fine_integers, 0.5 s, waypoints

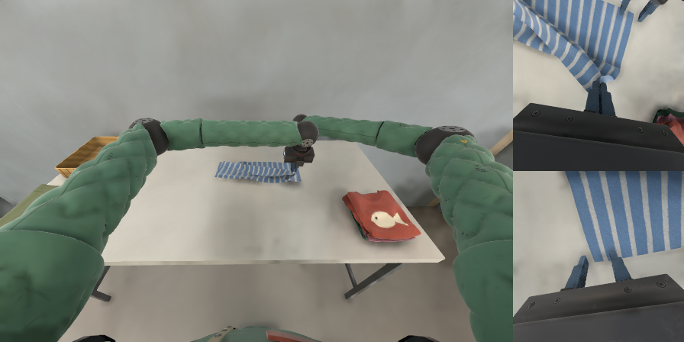R 887 -216 829, -18 1 -98, 4 100 0, 40. L 711 -166 929, 24 0 -97, -1 -100 0, 2. Base. Head 0 42. Camera 150 -3 1432, 73 0 -68, 0 -100 0
88692,-21636,82866,-594,-29618,-100,3972,71098,-16615,92852,-31149,91,-3796,191,0,0,0,13,7342

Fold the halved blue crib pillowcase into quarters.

88432,-21505,81377,-599,-29644,-89,3972,71082,-16622,92858,-31137,92,-3794,0,4,1,1,13,7336
